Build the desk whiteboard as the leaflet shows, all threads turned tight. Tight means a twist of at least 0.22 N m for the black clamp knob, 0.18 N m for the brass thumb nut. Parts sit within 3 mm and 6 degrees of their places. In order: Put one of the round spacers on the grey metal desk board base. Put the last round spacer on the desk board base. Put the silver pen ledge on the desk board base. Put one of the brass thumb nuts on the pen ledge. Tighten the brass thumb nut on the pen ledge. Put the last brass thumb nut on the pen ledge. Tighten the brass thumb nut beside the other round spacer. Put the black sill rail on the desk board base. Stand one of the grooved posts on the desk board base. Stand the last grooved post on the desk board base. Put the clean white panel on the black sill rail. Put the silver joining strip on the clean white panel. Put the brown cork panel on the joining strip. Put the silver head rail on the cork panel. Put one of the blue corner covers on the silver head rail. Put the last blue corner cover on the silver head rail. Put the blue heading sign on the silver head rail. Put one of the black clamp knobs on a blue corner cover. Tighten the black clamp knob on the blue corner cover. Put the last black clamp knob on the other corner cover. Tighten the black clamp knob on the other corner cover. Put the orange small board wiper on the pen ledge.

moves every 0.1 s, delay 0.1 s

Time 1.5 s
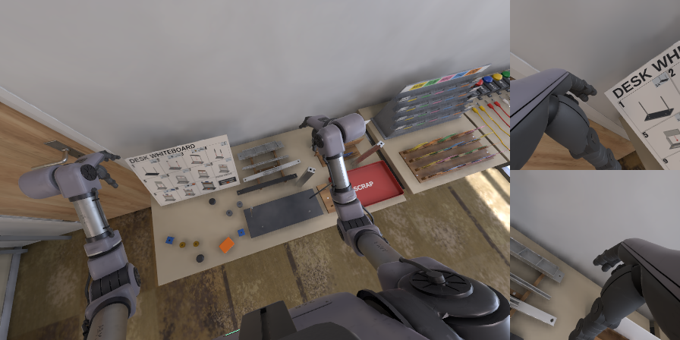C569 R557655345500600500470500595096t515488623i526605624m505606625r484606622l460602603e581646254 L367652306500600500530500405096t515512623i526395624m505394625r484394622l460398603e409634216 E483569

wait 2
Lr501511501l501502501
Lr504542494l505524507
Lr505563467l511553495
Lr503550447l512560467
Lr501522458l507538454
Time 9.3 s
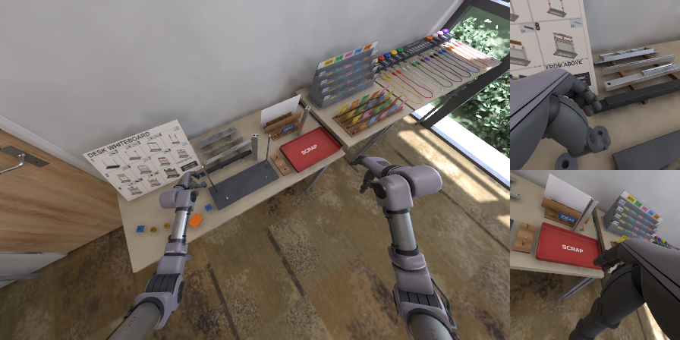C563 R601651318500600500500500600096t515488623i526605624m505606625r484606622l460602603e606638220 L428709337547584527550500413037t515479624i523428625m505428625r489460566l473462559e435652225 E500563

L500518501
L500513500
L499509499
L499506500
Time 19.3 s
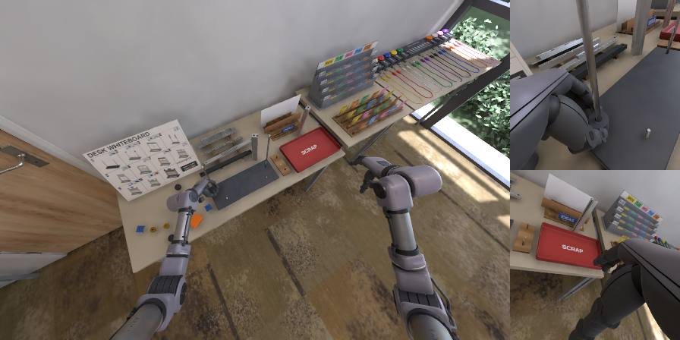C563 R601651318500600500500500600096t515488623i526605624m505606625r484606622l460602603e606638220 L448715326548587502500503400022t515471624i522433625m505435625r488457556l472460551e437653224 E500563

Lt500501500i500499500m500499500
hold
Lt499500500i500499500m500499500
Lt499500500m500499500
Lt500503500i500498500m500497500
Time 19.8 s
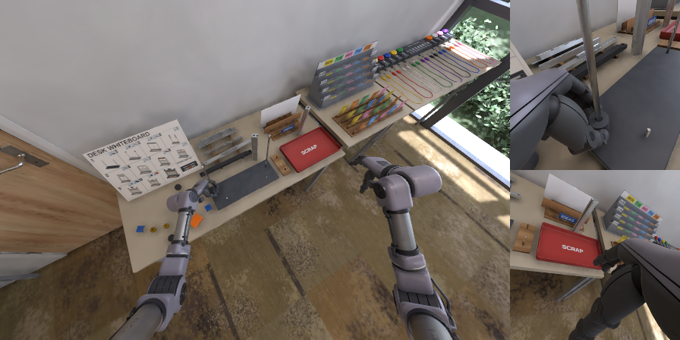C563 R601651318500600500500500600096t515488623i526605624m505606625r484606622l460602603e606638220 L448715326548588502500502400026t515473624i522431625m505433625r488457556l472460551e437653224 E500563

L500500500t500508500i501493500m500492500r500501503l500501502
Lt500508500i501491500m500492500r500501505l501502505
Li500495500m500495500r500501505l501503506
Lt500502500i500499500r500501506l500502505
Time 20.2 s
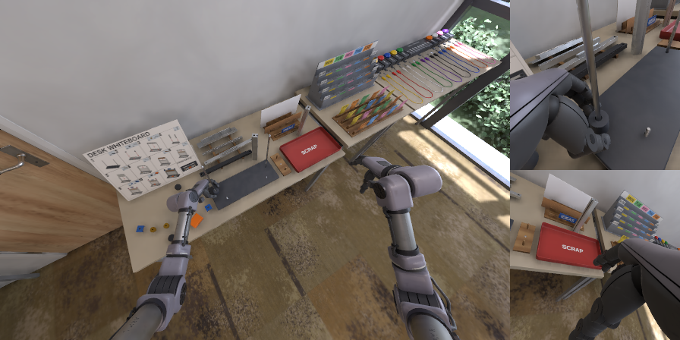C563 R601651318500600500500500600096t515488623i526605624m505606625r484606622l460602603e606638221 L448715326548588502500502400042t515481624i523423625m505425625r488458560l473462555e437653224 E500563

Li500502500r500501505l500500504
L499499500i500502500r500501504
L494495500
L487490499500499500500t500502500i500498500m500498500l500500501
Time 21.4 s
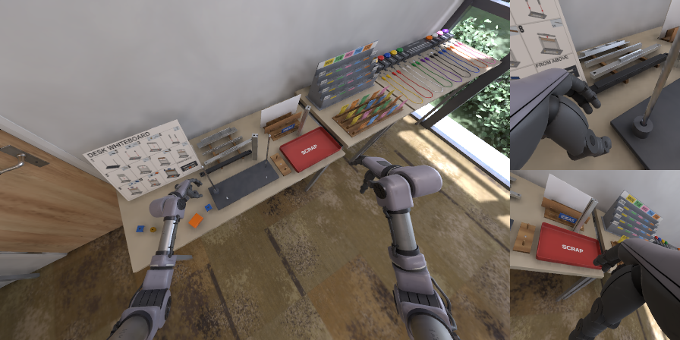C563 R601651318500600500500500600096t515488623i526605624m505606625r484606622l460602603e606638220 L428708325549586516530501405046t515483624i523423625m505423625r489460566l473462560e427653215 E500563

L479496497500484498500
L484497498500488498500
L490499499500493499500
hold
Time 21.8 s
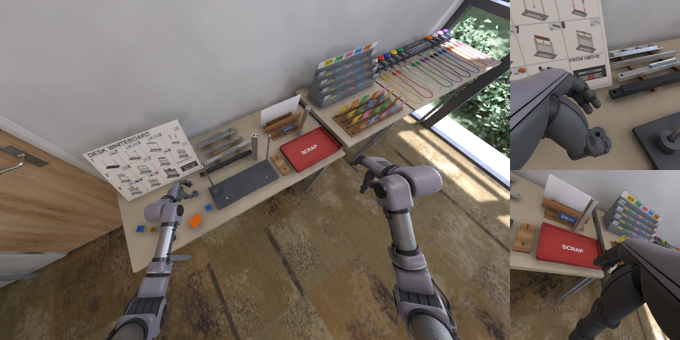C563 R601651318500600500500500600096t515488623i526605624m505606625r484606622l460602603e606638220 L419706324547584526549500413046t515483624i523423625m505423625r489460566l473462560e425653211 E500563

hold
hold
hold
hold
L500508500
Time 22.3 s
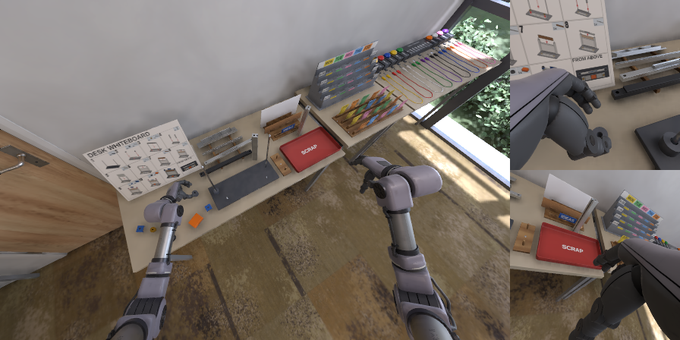C563 R601651318500600500500500600096t515488623i526605624m505606625r484606622l460602603e606638220 L419706324547584527550500413046t515483624i523423625m505423625r489460566l473462560e425653210 E500563

L500516501
L501521500
L501523500
L500519500
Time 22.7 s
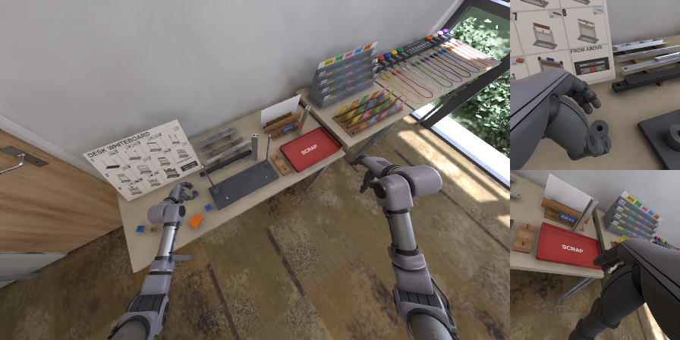C563 R601651318500600500500500600096t515488623i526605624m505606625r484606622l460602603e606638221 L419715324547584527550500413046t515483624i523423625m505423625r489460566l473462560e427653213 E500563

L500514500
L500507500
L500502500
hold
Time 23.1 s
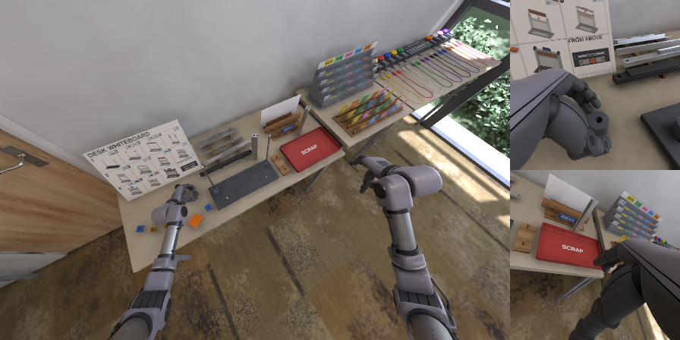C563 R601651318500600500500500600096t515488623i526605624m505606625r484606622l460602603e606638220 L419719324547584527550500413046t515483624i523423625m505423625r489460566l473462560e427653214 E500563

Lt500498500i500502500m500502500
Lt500495500i500505500m500505500
Lm500505500
Lt500496500i500505500m500505500
Lt500497500i500505500m500505500
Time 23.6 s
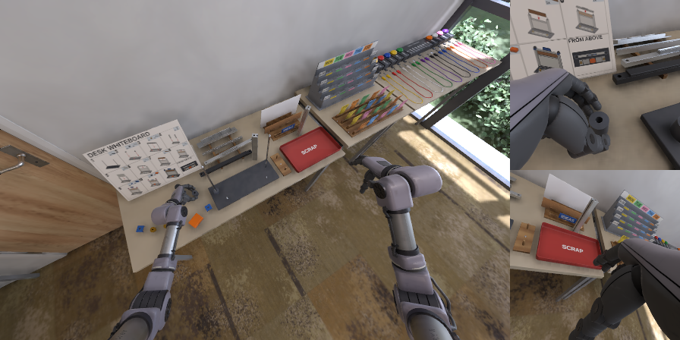C563 R601651318500600500500500600096t515488623i526605624m505606625r484606622l460602603e606638220 L419719324547584527550500413037t515479624i523427625m505427625r489460566l473462560e427653214 E500563

Lt500497500i500505500m500505500
Lt500497500i500505500m500505500
Lt500497500i500505500m500505500
Lt500497500i500505500m500505500
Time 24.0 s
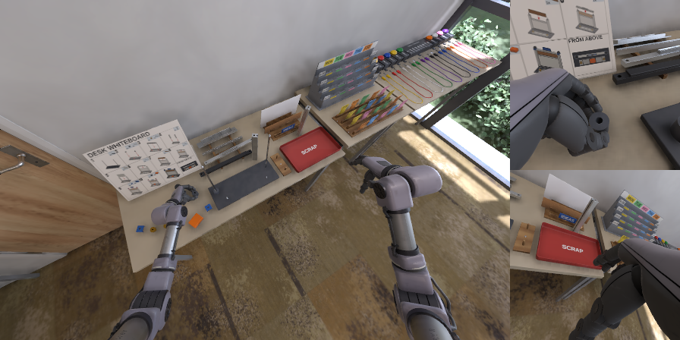C563 R601651318500600500500500600096t515488623i526605624m505606625r484606622l460602603e606638221 L419719324547584527550500413028t515476624i522433625m505434625r489460566l473462560e427653214 E500563

Lt500501500i500501500m500505500
Li500502500m500501500
Lt501489498i500506498m500504498r500500499l500500499
Lt502477494i499511496m500508496r500500497l500500497
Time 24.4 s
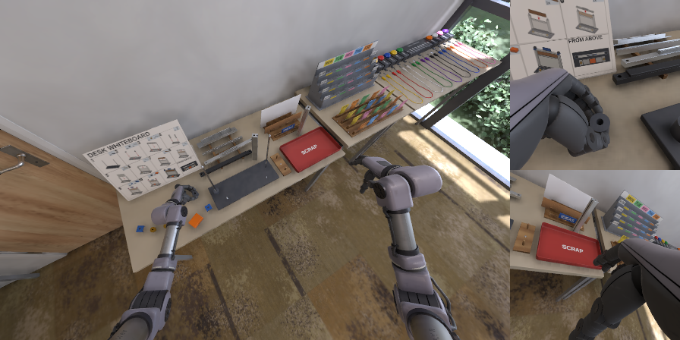C563 R601651318500600500500500600096t515488623i526605624m505606625r484606622l460602603e606638221 L419719324547584527550500413026t515477624i522435626m505437626r489460566l473462560e427653214 E500563

hold
Li499511497m500508497r500500497
L500497500r500500497l500500498
L500493500m500509496l500500498
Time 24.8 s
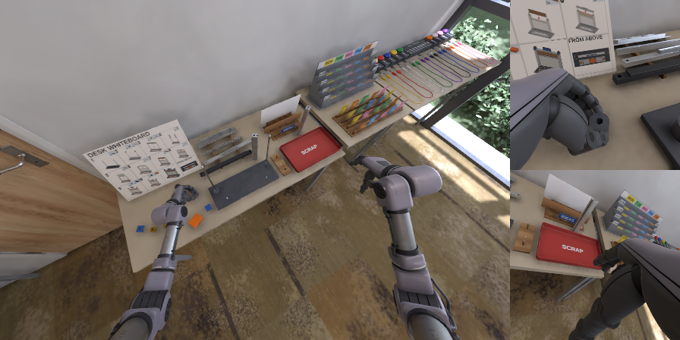C563 R601651318500600500500500600096t515488623i526605624m505606625r484606622l460602603e606638220 L419718324547584527550500413023t515474624i522436625m505437625r489460562l473462557e427653214 E500563

L500486500t502479494i499512496r500500497l500500498
L500482500l500500498
L500484500t502478493m500510496r500499497l500499498
L500488500t503477493i499512496l500499498
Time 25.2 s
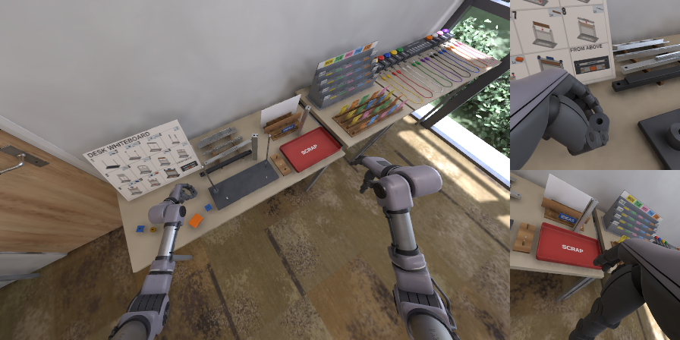C563 R601651318500600500500500600096t515488623i526605624m505606625r484606622l460602603e606638220 L419712324547584527550500413022t514474624i522436625m505438625r489460559l473462554e426653212 E500563

L500493500r500499498l500499498
Lt503476493i499513496r500499499l500499498
Lt503476492m500511495r500499499
Lt504475492r500499499l500499499
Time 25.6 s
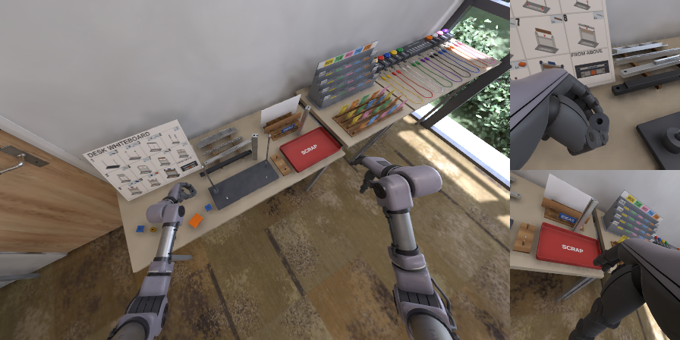C563 R601651318500600500500500600096t515488623i526605624m505606625r484606622l460602603e606638220 L419710324547584527550500413022t514474624i522436625m505437625r488458556l472461551e426653211 E500563

L500499501t504474492i499514496
L500492501i499515495m500512495
L500483500500501500500t503474491
L499470500500503500500t503473491
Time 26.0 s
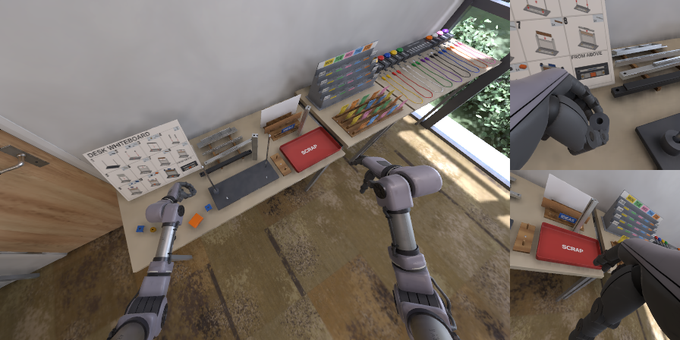C563 R601651318500600500500500600096t515488623i526605624m505606625r484606622l460602603e606638220 L419707324547584527550500413022t515474624i522436626m505437625r488457556l472460551e426653211 E500563

L499458500500504499500m500513494
L500451501500505499500
L500449501500506500500
L500448501500505500500
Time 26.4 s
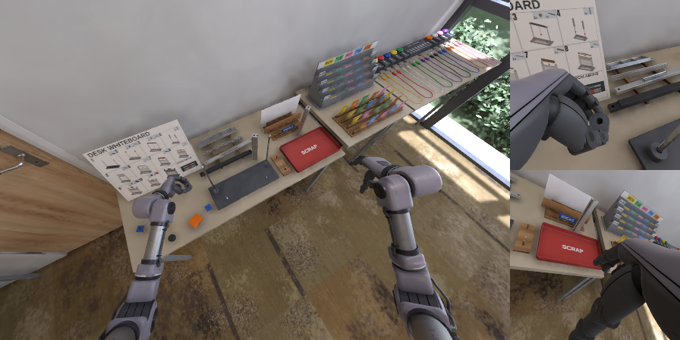C563 R601651318500600500500500600096t515488623i526605624m505606625r484606622l460602603e606638220 L419689324549584524544500410022t515474624i522436626m505437625r488457556l472460551e420651209 E500563

L500448501500505500500
L503450501500505499500
L507449501500506499500
L513455501500506500500
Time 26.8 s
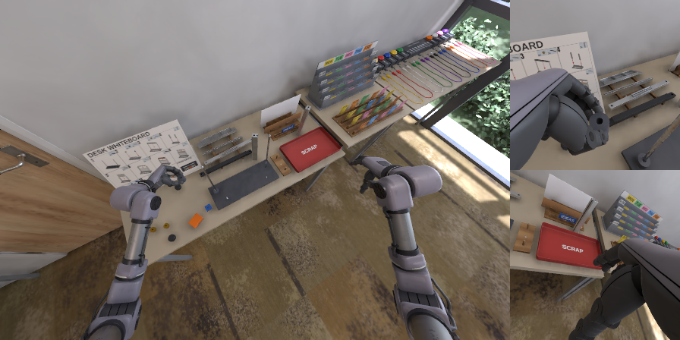C563 R601651318500600500500500600096t515488623i526605624m505606625r484606622l460602603e606638220 L420666324551584520537500407022t515474624i522436626m505437625r488457556l472460551e410648211 E500563

L517462502500505500500
L516474502500504499500
L514482502500503499500
L516482502500504500500
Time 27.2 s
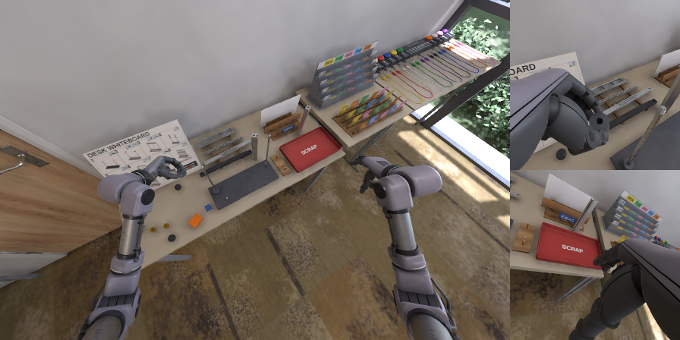C563 R601651318500600500500500600096t515488623i526605624m505606625r484606622l460602603e606638220 L426652324552584517531500405022t515474624i522436626m505437625r488457556l472460551e408646217 E500563

L522476503500506500500
L529468504500509500500
L532465504500512500500
L532464505500514500500
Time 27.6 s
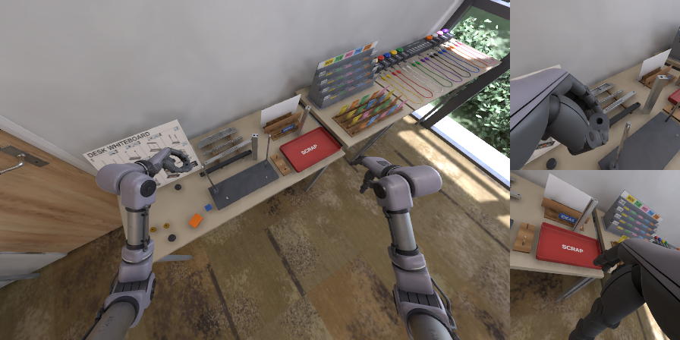C563 R601651318500600500500500600096t515488623i526605624m505606625r484606622l460602603e606638221 L437640325553584511520500402022t515474624i522436626m505437625r488457556l472460551e416647226 E500563

L530466505500514500500
L522474503500511500500
L515484501500507500500
L507493500499504499500
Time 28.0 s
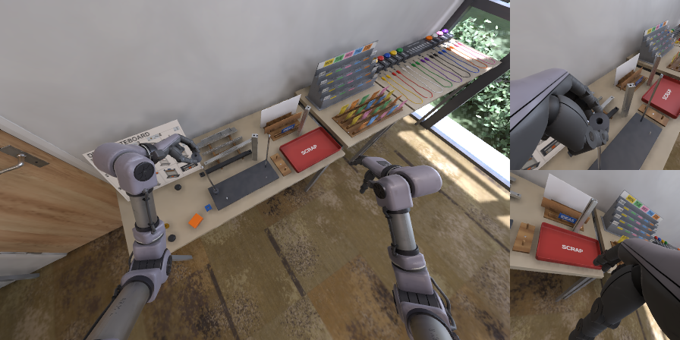C563 R601651318500600500500500600096t515488623i526605624m505606625r484606622l460602603e606638220 L449627327554584502502501400022t515474624i522436626m505437625r488457556l472460551e426644241 E500563

hold
L499500501500500500500
hold
L500500500
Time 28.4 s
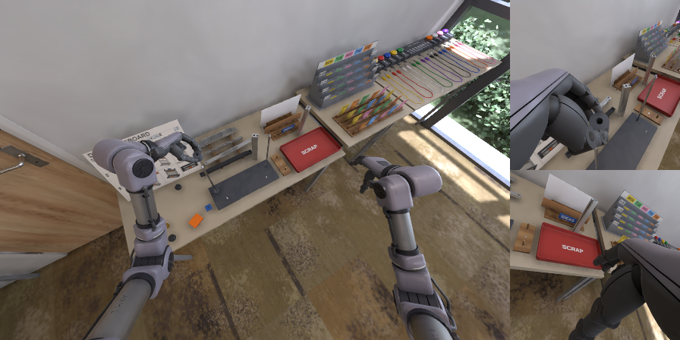C563 R601651318500600500500500600096t515488623i526605624m505606625r484606622l460602603e606638220 L450626327555584500500500400022t515474624i522436626m505437625r488457556l472460551e427643244 E500563

Lt504473490 B501499500
B503495500
B508486500
B514475500
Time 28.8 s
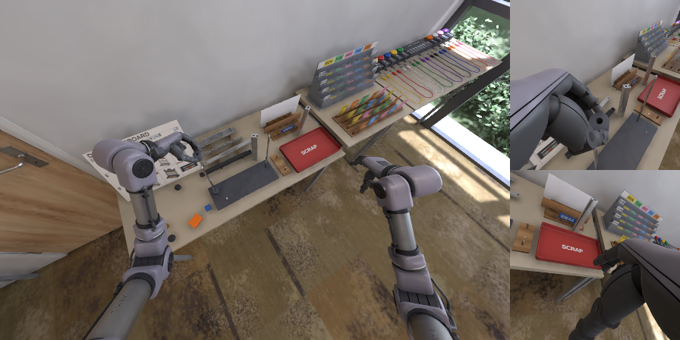C563 R600651318500600500500500600096t515488623i526605624m505606625r484606622l460602603e605638220 L450626327554584500500500400022t515473624i522436626m505437625r488457556l472460551e426643243 E500563

B520465500
B525458500
B528452500
B530448499
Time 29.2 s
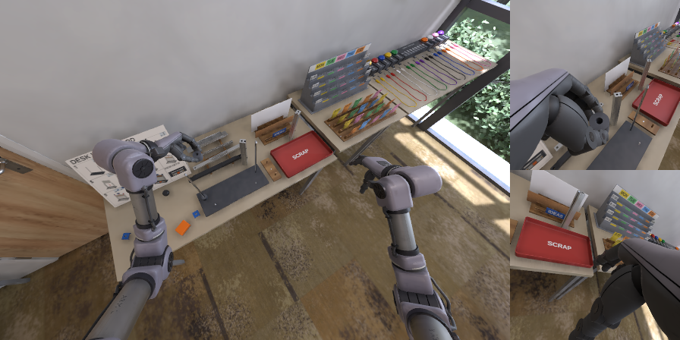C563 R600651318500600500500500600096t515488623i526605624m505606625r484606622l460602603e603638219 L450626327555584500500500400022t515473624i522436626m505437625r488457556l472460551e424643242 E500563

B531446499
B532443500
B531444500
B529450499
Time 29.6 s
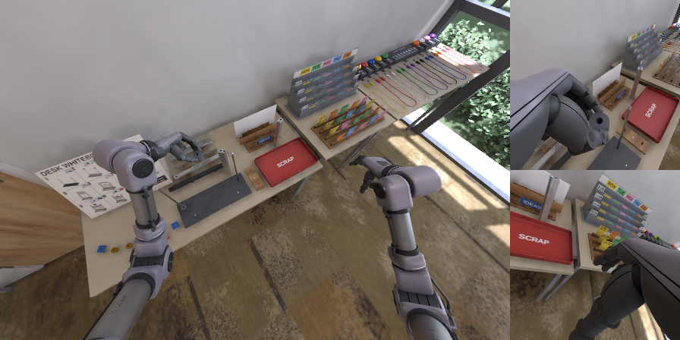C563 R601651318500600500500500600096t515488623i526605624m505606625r484606622l460602603e603638219 L450626327555584500500500400022t515473624i522436626m505437625r488457556l472460551e424643242 E500563

B527455499
B522462500
B517470500
B512479500
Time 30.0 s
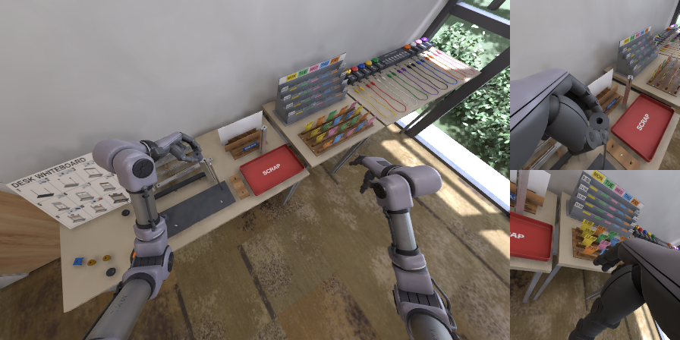C563 R601651318500600500500500600096t515488623i526605624m505606625r484606622l460602603e604638219 L450626327555584500500500400022t515473624i522436626m505437625r488457556l472460551e425643243 E500563

B506489500
hold
hold
hold
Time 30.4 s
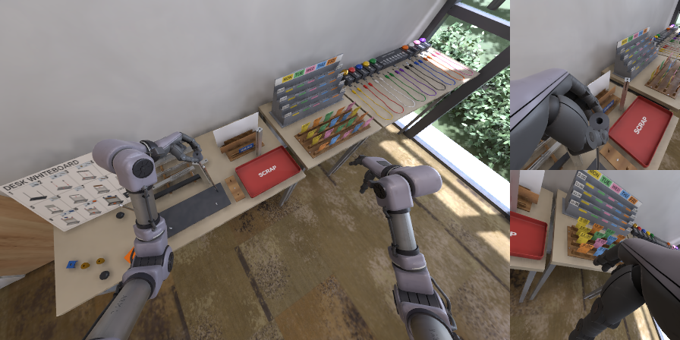C563 R601651318500600500500500600096t515488623i526605624m505606625r484606622l460602603e606638221 L450626327555584500500500400022t515473624i522436626m505437625r488457556l472460551e427643244 E500563

hold
hold
hold
hold
L500505501
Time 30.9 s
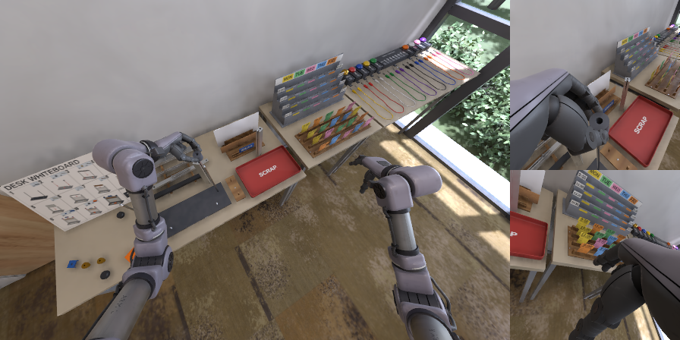C563 R601651318500600500500500600096t515488623i526605624m505606625r484606622l460602603e606638221 L450626327555584500500500400022t515473624i522436626m505437625r488457556l472460551e427643244 E500563

L499511501
L499516501
L499518502500500501500
L500517502
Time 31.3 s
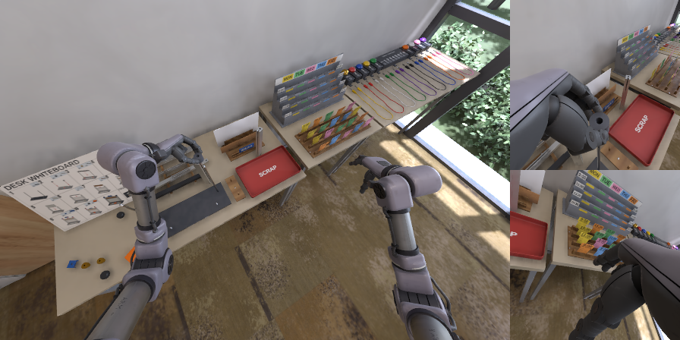C563 R601651318500600500500500600096t515488623i526605624m505606625r484606622l460602603e606638221 L449630327555584500500500400022t515473624i522436626m505437625r488457556l472460551e427644242 E500563

L500514501500500501500
L500513500
L500512500
L500507500
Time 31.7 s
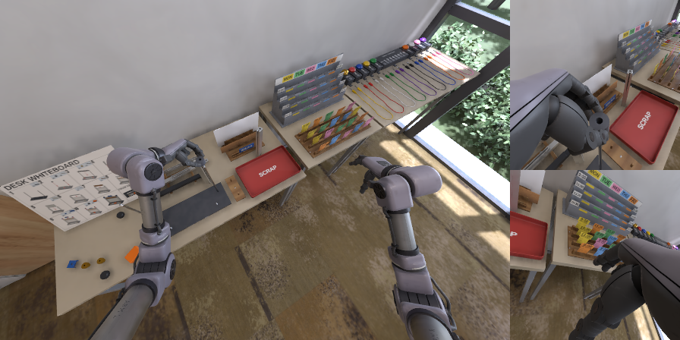C563 R601651318500600500500500600096t515488623i526605624m505606625r484606622l460602603e606638220 L449637328553585500500500400022t515473624i522436626m505437625r488457556l472460551e429646239 E500563

L500502500
hold
hold
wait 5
L500503499
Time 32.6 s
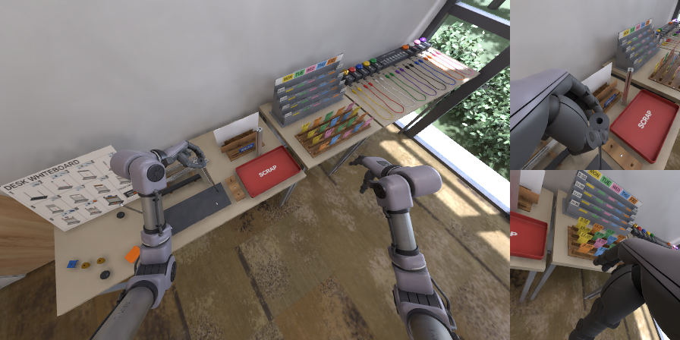C563 R601651318500600500500500600096t515488623i526605624m505606625r484606622l460602603e606638220 L449638328553585500500500400022t515473624i522436626m505437625r488457556l472460551e429646238 E500563

L500506499501500501500
L500508500
L500508500
L500509500
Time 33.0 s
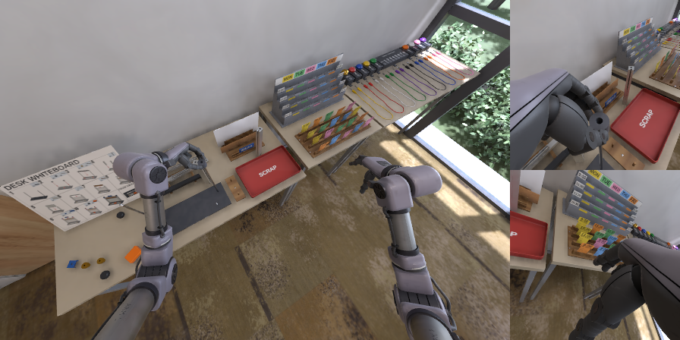C563 R601651318500600500500500600096t515488623i526605624m505606625r484606622l460602603e606638220 L449641328553585501500501400022t515473624i522436626m505437625r488457556l472460551e430647236 E500563

L500509500
L500508500
L500506500
L500504500
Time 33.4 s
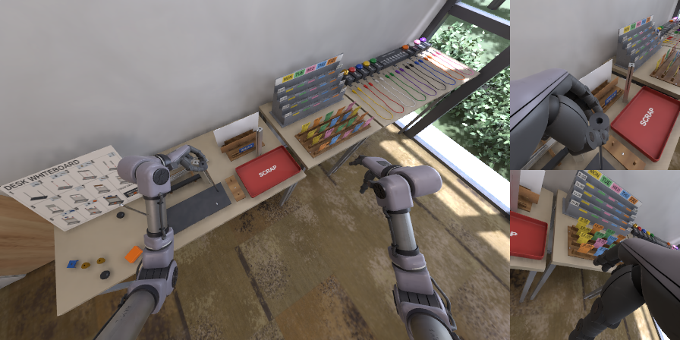C563 R601651318500600500500500600096t515488623i526605624m505606625r484606622l460602603e606638220 L449645328553585501500501400022t515473624i522436626m505437625r488457556l472460551e430648234 E500563

hold
hold
hold
L500507499
L500515499
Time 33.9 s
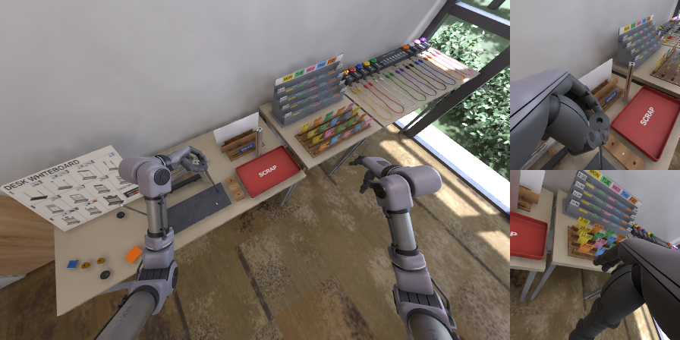C563 R601651318500600500500500600096t515488623i526605624m505606625r484606622l460602603e606638220 L449645328553585501500501400022t515473624i522436626m505437625r488457556l472460551e430648234 E500563

L500525500
L500532500
L500535499
L500535500
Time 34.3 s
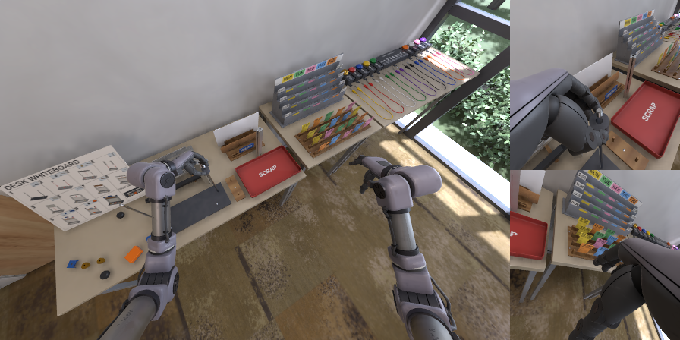C563 R601651318500600500500500600096t515488623i526605624m505606625r484606622l460602603e606638220 L449656327553585500500501400022t515473624i522436626m505437625r488457556l472460551e431650229 E500563

L500536500
L500536500
L500535500
L500534500
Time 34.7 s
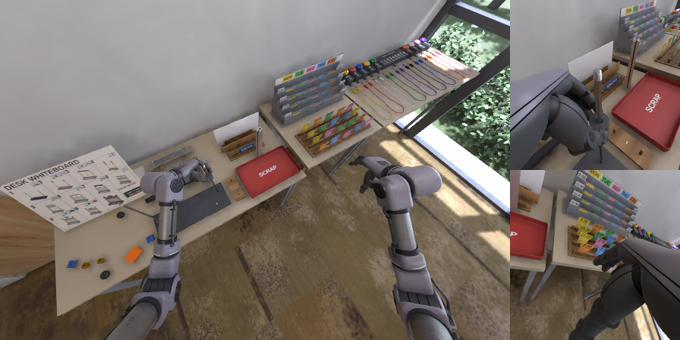C563 R601651318500600500500500600096t515488623i526605624m505606625r484606622l460602603e606638221 L449671327553585500500501400022t515473624i522436626m505437625r488457556l472460551e433652225 E500563

L500535500
L500534500
L500535500
L500534500
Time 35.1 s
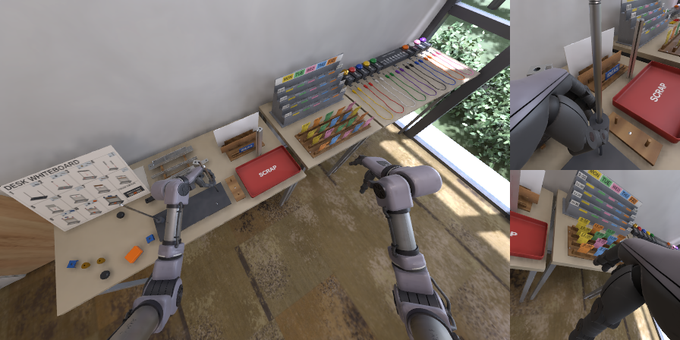C563 R601651318500600500500500600096t515488623i526605624m505606625r484606622l460602603e606638221 L449687328553585500500501400022t515473624i522436626m505437625r488457556l472460551e434653223 E500563

L500534500
L500534500
L500534500
L500532500t503473491i499516494m500512495
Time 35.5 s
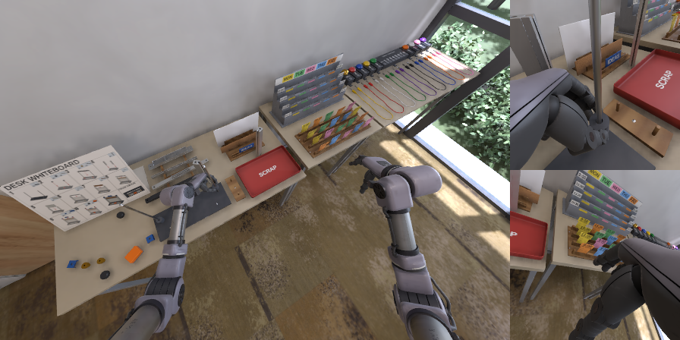C563 R601651318500600500500500600096t515488623i526605624m505606625r484606622l460602603e606638221 L449702328553585500500501400022t515473624i522436626m505437625r488457556l472460551e436653223 E500563

L500525500
L500516500
L500510500
L500508500
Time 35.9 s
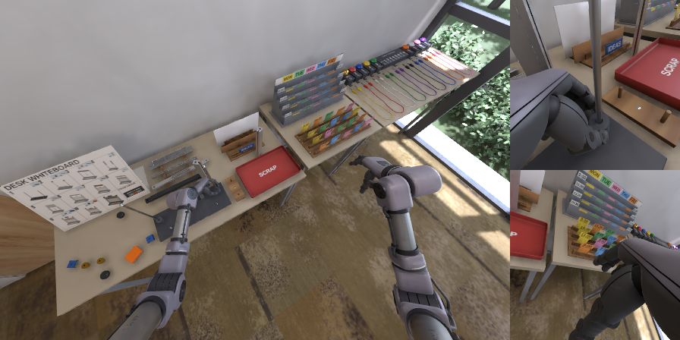C563 R601651318500600500500500600096t515488623i526605624m505606625r484606622l460602603e606638221 L449714328553585501500501400022t515474624i522436625m505437625r488457556l472460551e436652226 E500563

hold
hold
L500501499
hold
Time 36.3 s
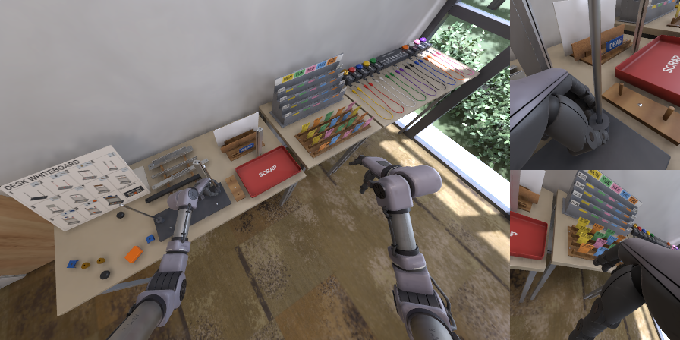C563 R601651318500600500500500600096t515488623i526605624m505606625r484606622l460602603e606638220 L449715328553585501500501400022t515474624i522436625m505437625r488457556l472460551e437652226 E500563

Lt503479494i499512496m500509496
Lt501493499i500504499m500503499
Lt500501500i500499500m500499500
hold
Li500499500m500499500
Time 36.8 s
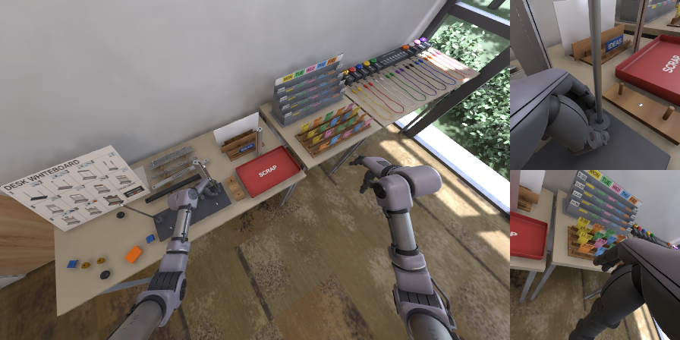C563 R601651318500600500500500600096t515488623i526605624m505606625r484606622l460602603e606638220 L449715328553585501500501400025t515475624i522434626m505436625r488457556l472460551e437652226 E500563

Lt500501500m500499500
Lt500503500i500497500m500497500
Lt500506500i501493500m500491500r500501503l500501502
Li501493500r500501505l500501504
Lt500502500r500501506l500501504
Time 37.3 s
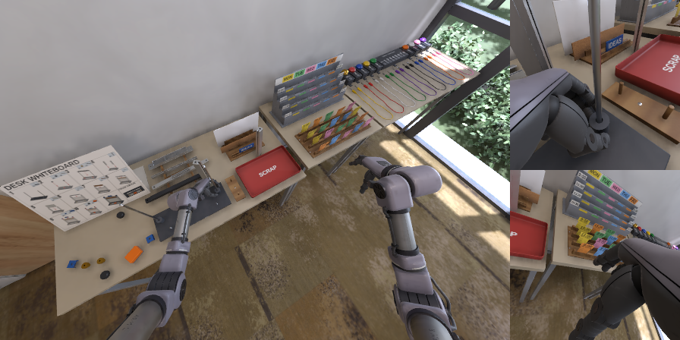C563 R601651318500600500500500600096t515488623i526605624m505606625r484606622l460602603e606638221 L449715327553585501500501400035t515480624i523429626m505430625r488458557l472460552e437652226 E500563

Li500499500r500501506l500501505
Lt500499500r500501505l500501504
L500499500501499500500r500501504l500501504
L502494498504498501500
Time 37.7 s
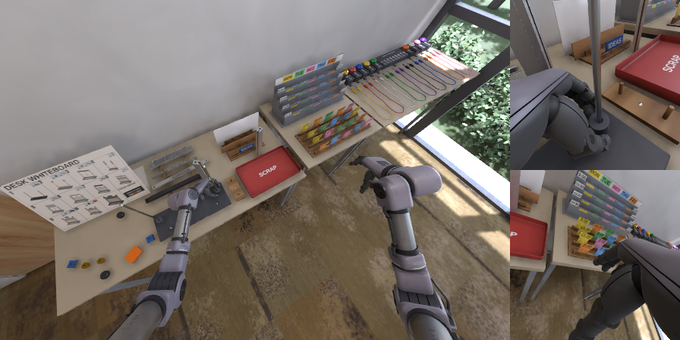C563 R601651318500600500500500600096t515488623i526605624m505606625r484606622l460602603e606638220 L449715327553585501500501400039t515480624i523427626m505426625r489459564l473462558e437652226 E500563

L504489496508496501500
L503487494510493500500
L499487492510491500500
L490488491506489501500
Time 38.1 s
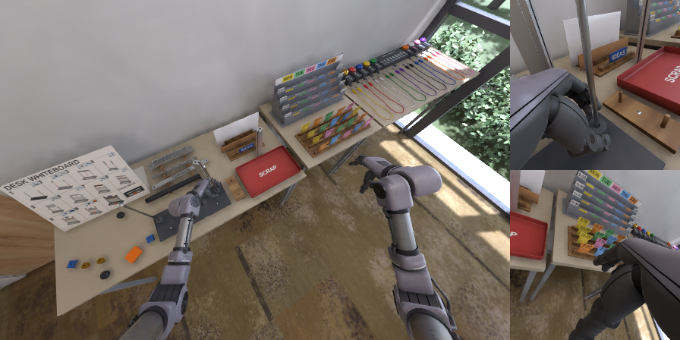C563 R601651318500600500500500600096t515488623i526605624m505606625r484606622l460602603e606638221 L450710326551585515508513401039t515480624i523427626m505426625r489460566l473462559e439654218 E500563

L482488490501489500500
L475483489495493498500
L470478487489498497500t500502500i500498500m500498500
L470470486489499498500t500505500i501494500m500495500
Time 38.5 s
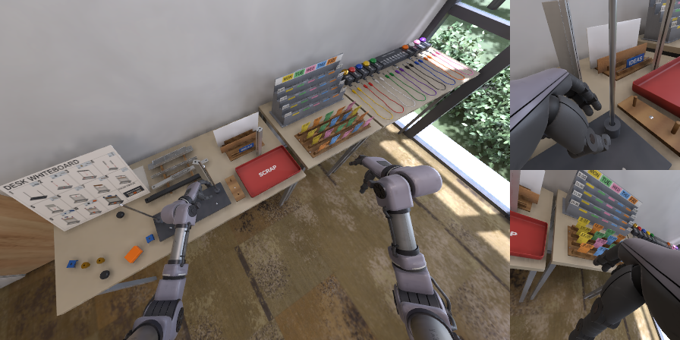C563 R601651318500600500500500600096t515488623i526605624m505606625r484606622l460602603e606638221 L442704321550584520521511403039t515480624i523427626m505426625r489460566l473462560e437655209 E500563

L473463484492497500500t500508500i501491500m500492500
L477460481494495502500t500510500i501490500m500490500
L479458481494494502500t500508500i501493500m500492500
L478456482495494502500
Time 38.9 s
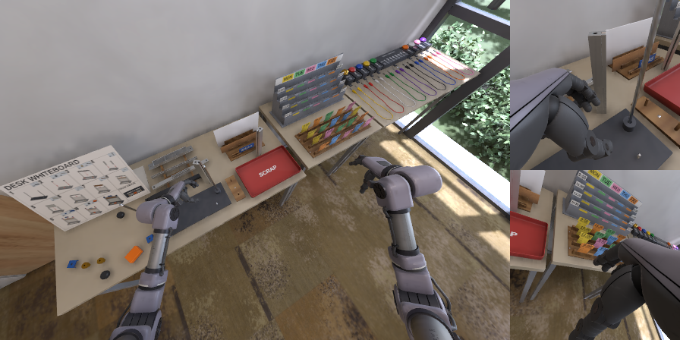C563 R601651318500600500500500600096t515488623i526605624m505606625r484606622l460602603e606638221 L430687313548587512526499404058t515489624i524416626m505417625r489460566l473462560e423653203 E500563

L478457482495494503500
L479458482495494503500
L478457482495493502500
L478459483495494502500
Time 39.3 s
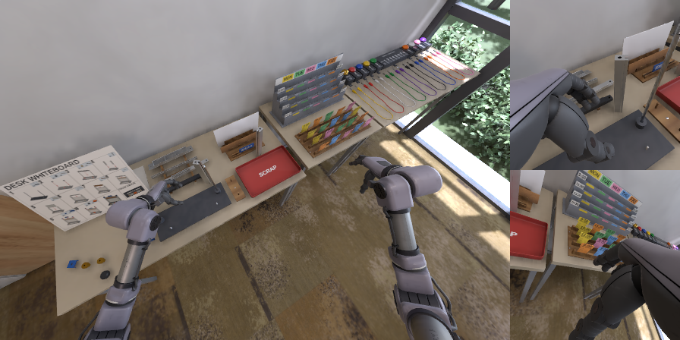C563 R601651318500600500500500600096t515488623i526605624m505606625r484606622l460602603e606638220 L420668305543589511536493407063t515492624i524414626m505414625r489460566l473462560e407646198 E500563

L480462484496495502500
L486472488497496501500
L491482492498497501500
L497491497
